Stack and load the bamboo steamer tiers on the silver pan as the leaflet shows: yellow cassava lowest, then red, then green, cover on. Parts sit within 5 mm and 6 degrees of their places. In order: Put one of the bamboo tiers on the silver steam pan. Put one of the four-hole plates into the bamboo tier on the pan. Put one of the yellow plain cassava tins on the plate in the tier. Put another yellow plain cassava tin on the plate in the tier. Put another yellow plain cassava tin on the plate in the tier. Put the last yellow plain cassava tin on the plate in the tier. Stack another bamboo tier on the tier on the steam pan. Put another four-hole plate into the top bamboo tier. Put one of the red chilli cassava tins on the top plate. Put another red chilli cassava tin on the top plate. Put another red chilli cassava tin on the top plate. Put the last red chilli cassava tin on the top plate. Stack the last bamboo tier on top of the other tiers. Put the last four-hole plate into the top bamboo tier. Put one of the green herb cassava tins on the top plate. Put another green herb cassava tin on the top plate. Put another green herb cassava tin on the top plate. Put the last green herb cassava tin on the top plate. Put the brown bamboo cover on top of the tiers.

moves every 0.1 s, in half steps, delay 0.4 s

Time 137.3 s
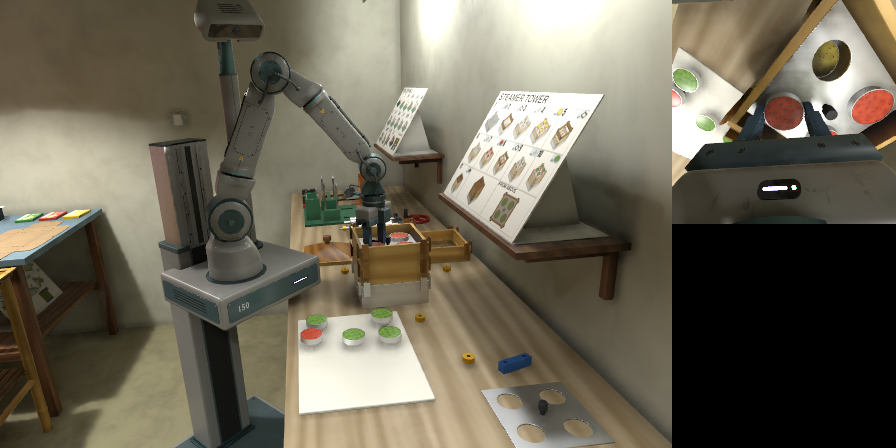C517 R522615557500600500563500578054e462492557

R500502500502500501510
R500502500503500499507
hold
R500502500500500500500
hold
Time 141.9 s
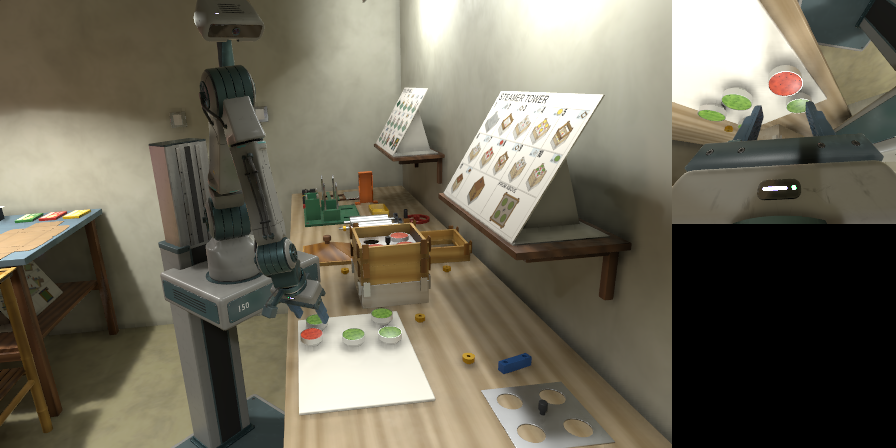C517 R478636502523586545411500546061e446501496

hold
hold
R500510500500500500515
R502524501
R502538501e493530458
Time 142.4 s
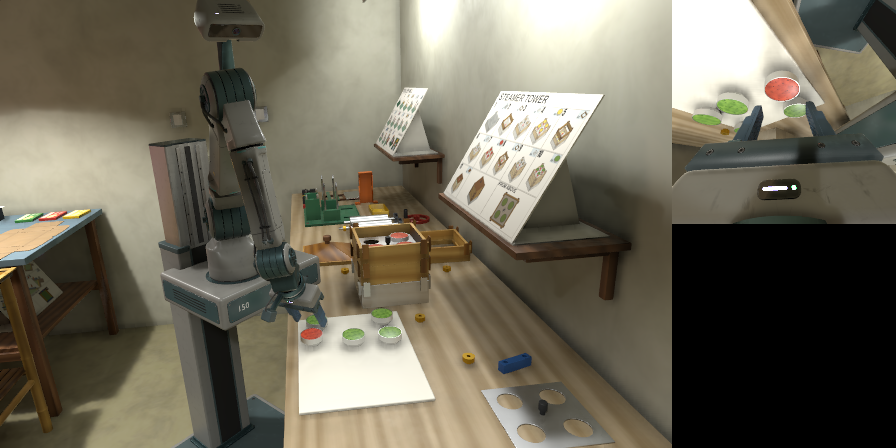C517 R477636502523587545411500546061e446502496

R502542501e484536448
R500536500e484532454
R500524500
R500512500498500499500
R500504500
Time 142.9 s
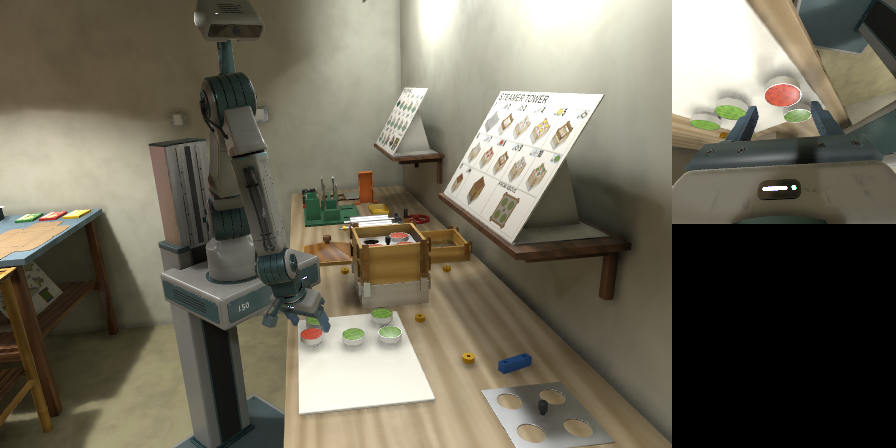C517 R478642502523586545411499546076e445507488

hold
R500500500
R500500500500500500460
R500500500500500500460
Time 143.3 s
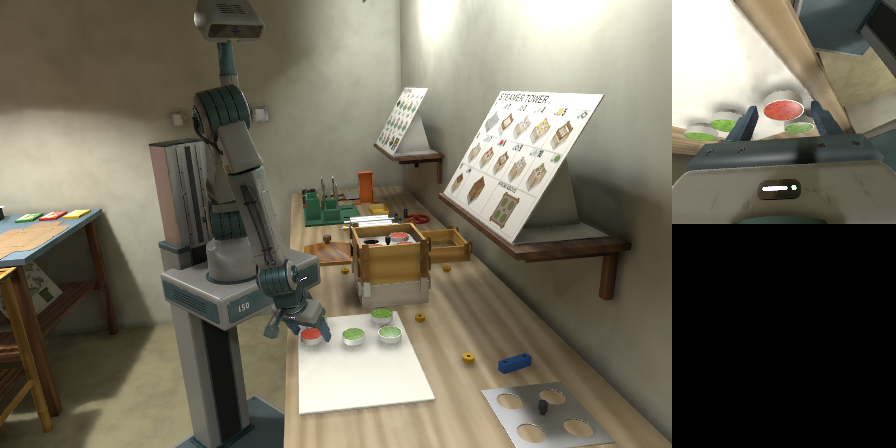C517 R478646502523587544411500546076e444510484

R500500500500500500460
R500500500500500500490
R500498500500500500490
R500486500500500500490e487490506
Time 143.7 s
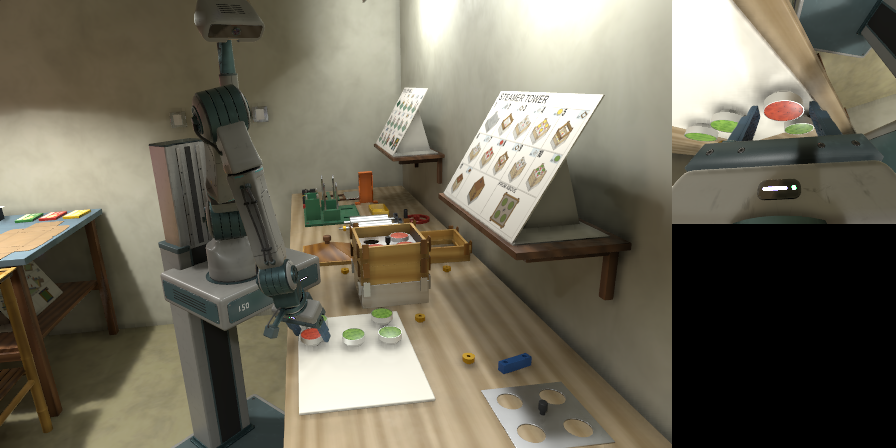C517 R478646502523587544411500546055e444510484

R502470501e479478518
R509444503500498500500e487458546
R522424505500494500500e499446571
R542412512500486500500e510446583
R560414516503482499500e516458579
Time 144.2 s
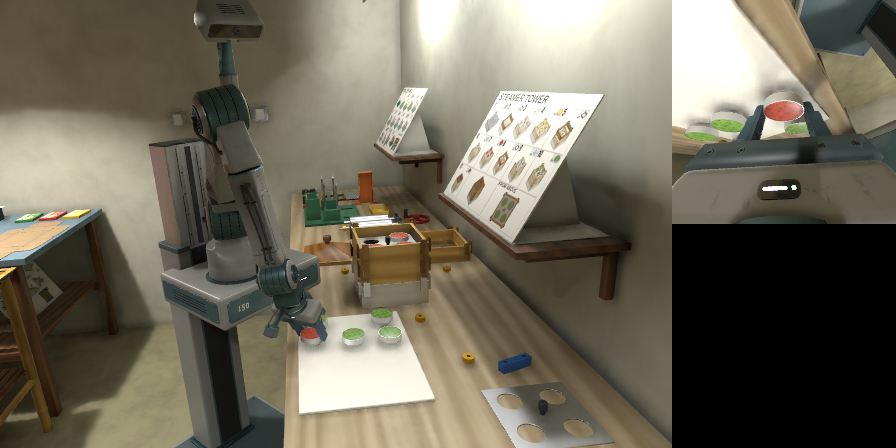C517 R478645502523587544411500546055e442508486

R573418520503478499500e520470568
R578422524502474501500e520478553
R580428531500472500500e522484541
R581432535500470500500
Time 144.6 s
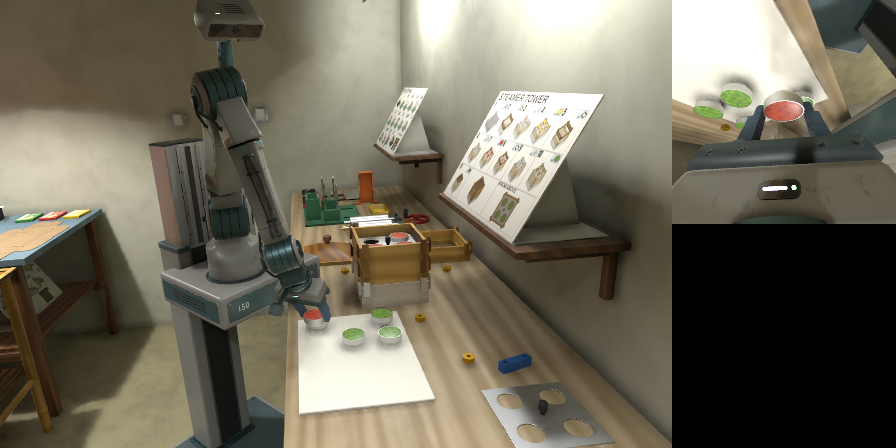C517 R484629503520587545408500540055e443498502

R581436542501468498500
R578438549503466499500
R573440558503464499500
R567442565500462500500
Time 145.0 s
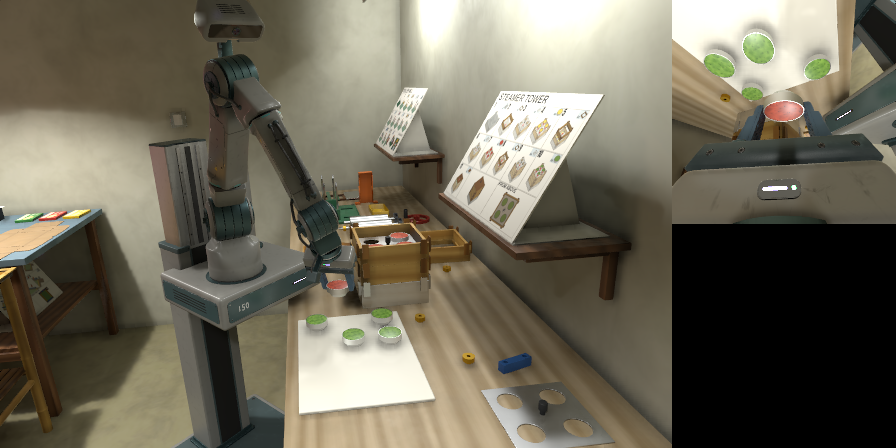C517 R500614508511587548403500523055e448494511

R559446570500460500500
R548452577500460500500
R538458582500462500500
R527462589500462500500
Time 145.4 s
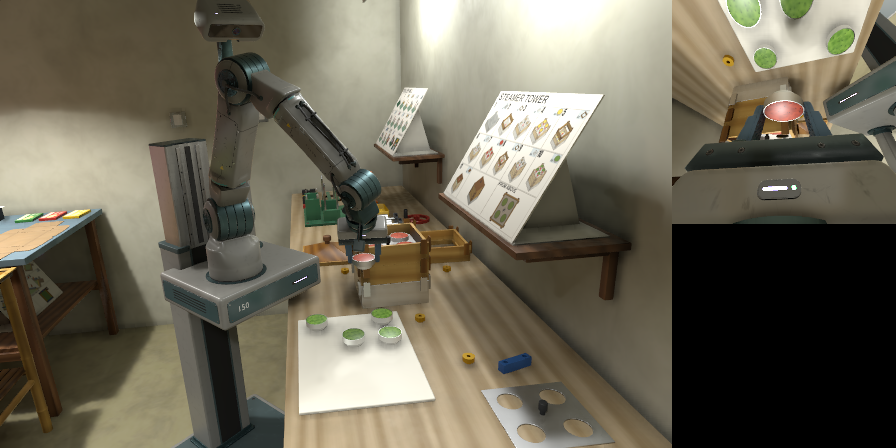C517 R515601519499587550400500498055e454494515

R517468594500462500500
R509474600503460499500
R499480605503462499500
R487488608500462500500
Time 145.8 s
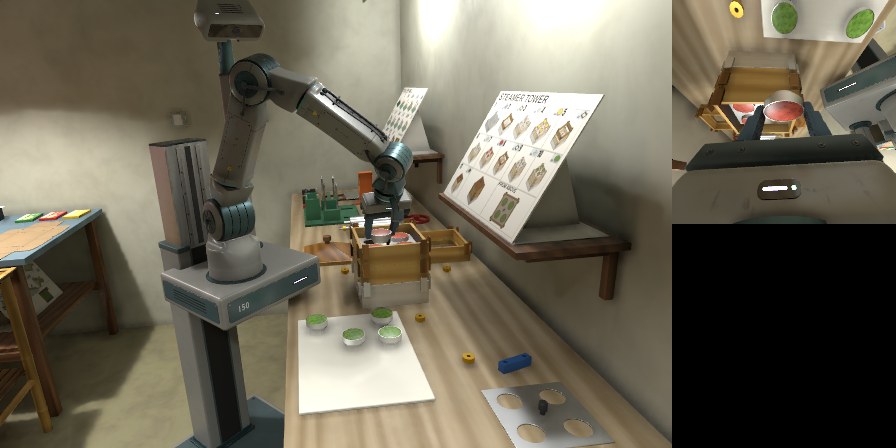C517 R525592534485587547404500471055e460495519

R479500607500464500500
R473514605500466500500
R473538592500472500500
R475558576500478500500
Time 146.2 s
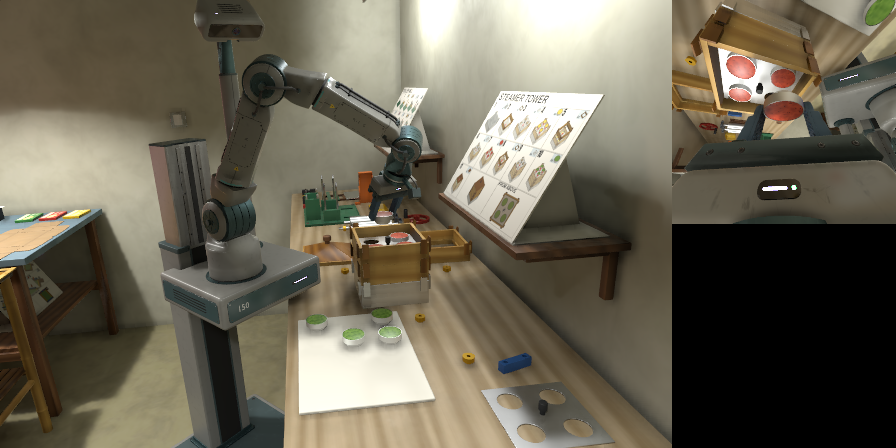C517 R526587555473587542416500446055e465495525

R483570545502486501500
R494568517
R499554502e527518501
R501536498e516510503
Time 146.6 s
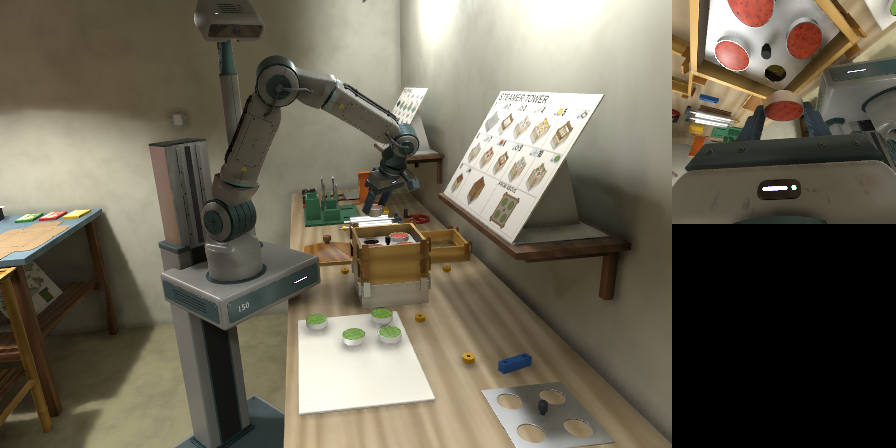C517 R521592575464587534430500428055e472498529

Re506504502
R501506498
hold
hold
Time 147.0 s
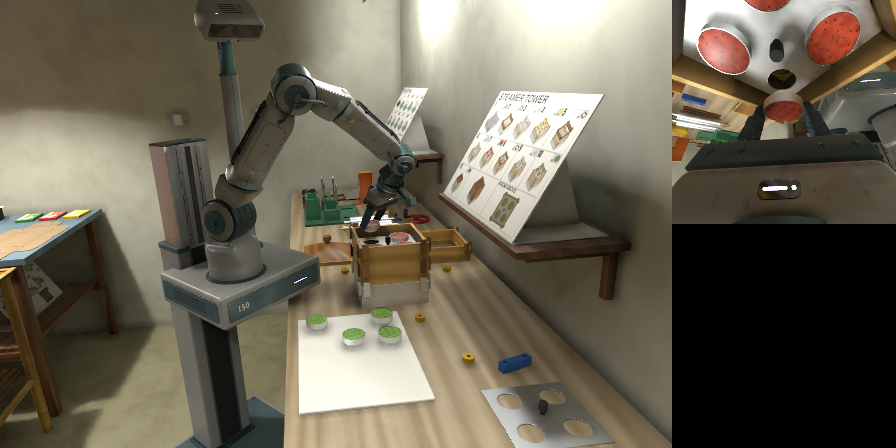C517 R520604579462586534433500425055e478502529

hold
R498498499
hold
hold
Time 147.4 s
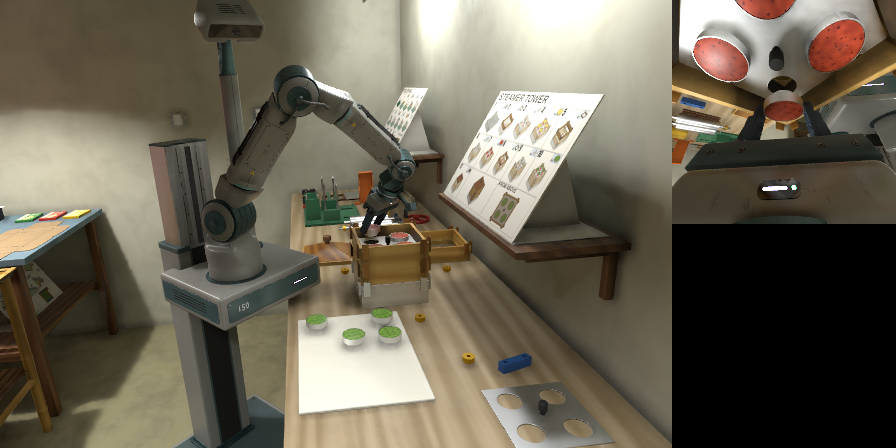C517 R520606579463587534433500425055e478502529

hold
R501512498498500499500
R501524498
R503532499
R502532501
R500526500
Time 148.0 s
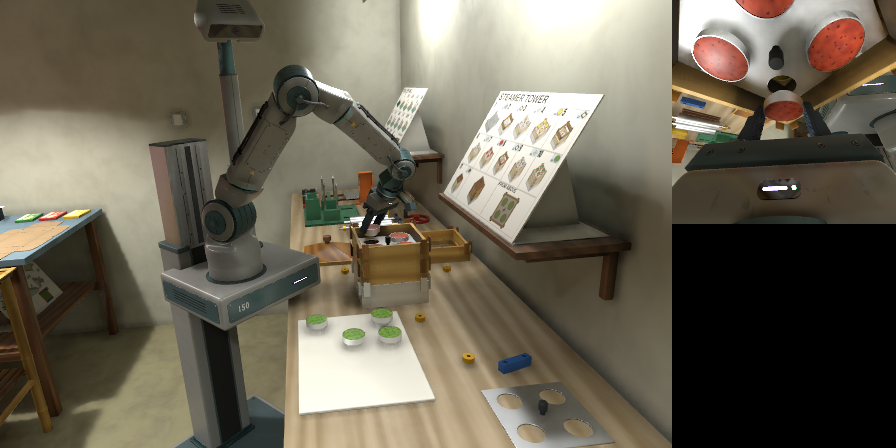C517 R520606579463587533433500425055e479502529

R500520500
hold
hold
hold
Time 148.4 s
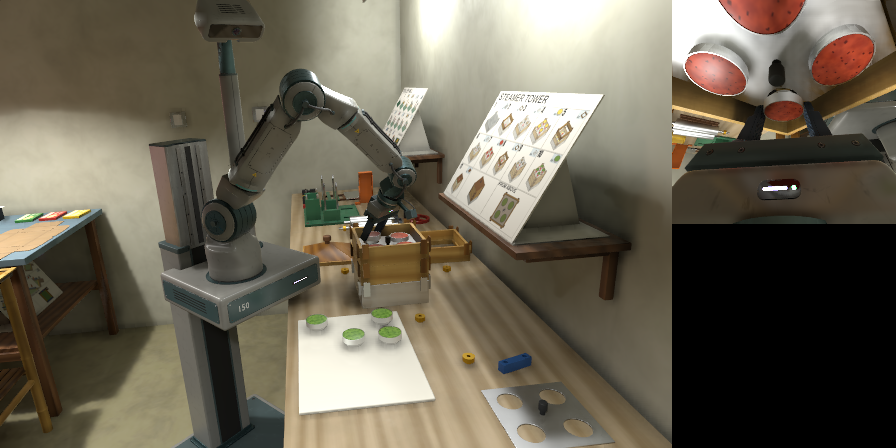C517 R520612579463587533433500425055e482505528

R498500499500500500510
R498500499500500500507
hold
hold
hold
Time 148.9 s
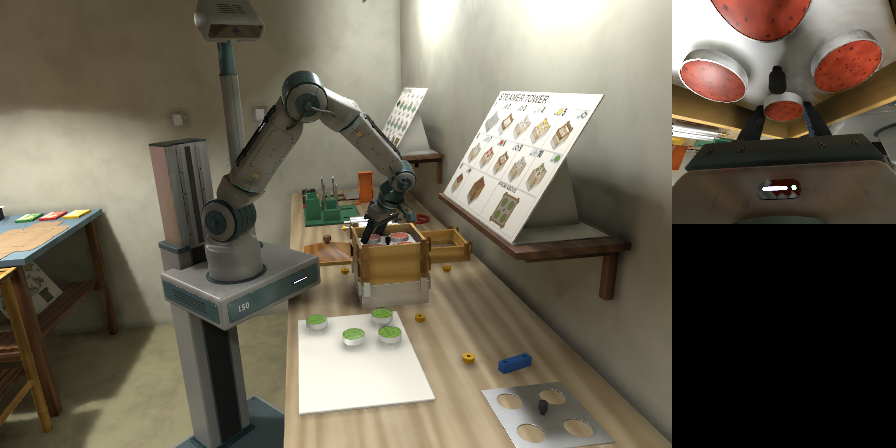C517 R520614579463587533433500425055e483506528

hold
R500484500
R500468500
R500446500
R503434503
R515426524497508497500
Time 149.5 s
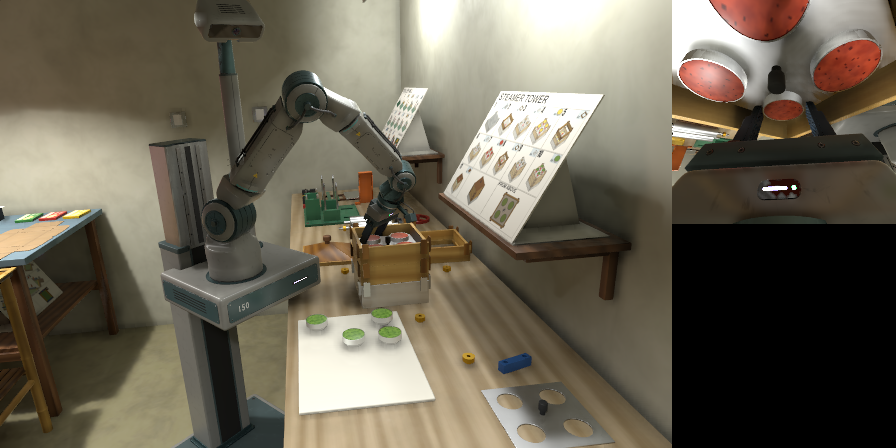C517 R520614579463587533433500425062e482505528

R530432548492518493500
R543456573489526490500
R554486585485530487500
R559510589484532486500
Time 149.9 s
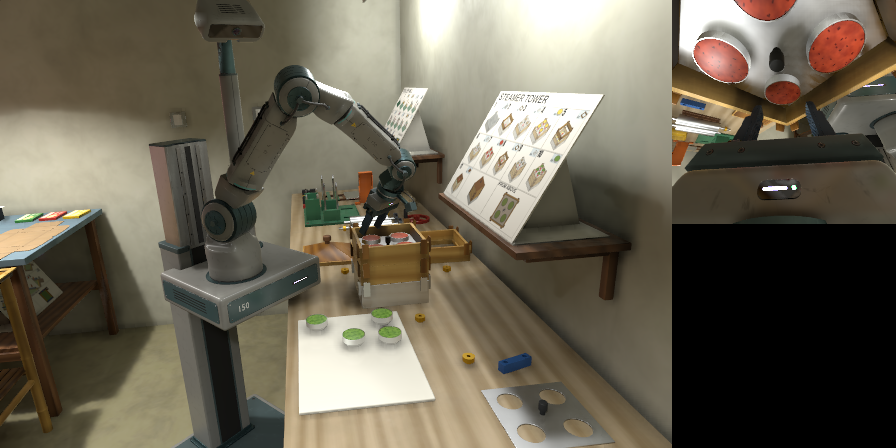C517 R521602579464587533433500426062e476500530

R558520591483532488500
R556530590483534488500
R559536589482534490500
R558542587480534489500
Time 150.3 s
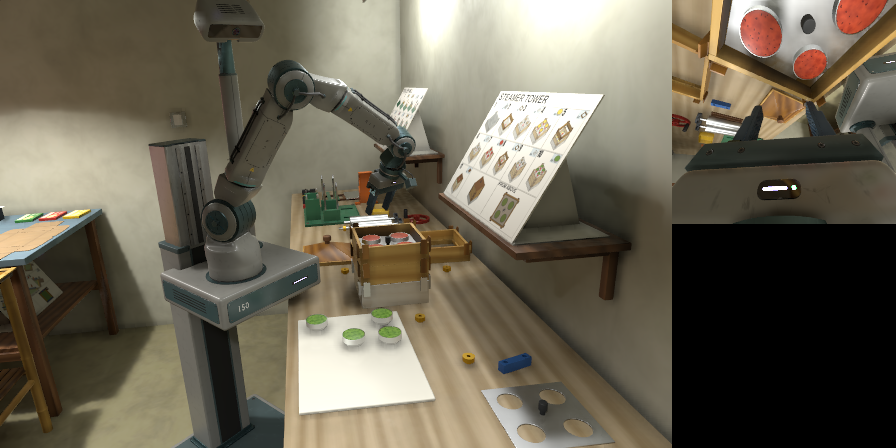C517 R530595594477592530420500440062e477500540

R558548587480534491500
R554554585480532491500
R553558581481532494500
R550566578481530494500
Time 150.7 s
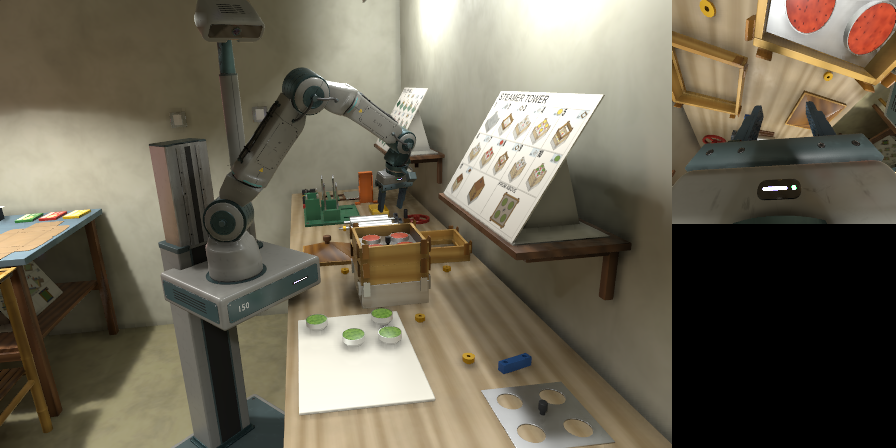C517 R542601612489597522409499460062e486506555

R546572572482528496500
R537574559486522497500
R530570544488518498500
R518556523
